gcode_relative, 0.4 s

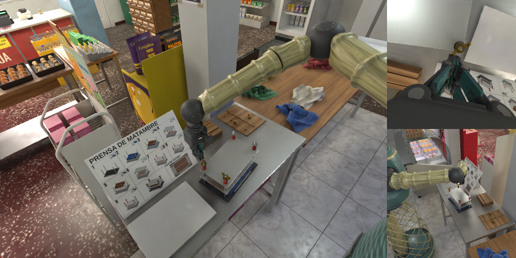R 732 -43 1033, -2 0 -100, 2 100 0, 0. Base. Camera 275 301 1722, 59 -43 -69, -65 -76 -8

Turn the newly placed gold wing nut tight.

G91 G1 X-69.0 Y-8.4 Z0.1
M100 (base) -0.1 0.0 0.1
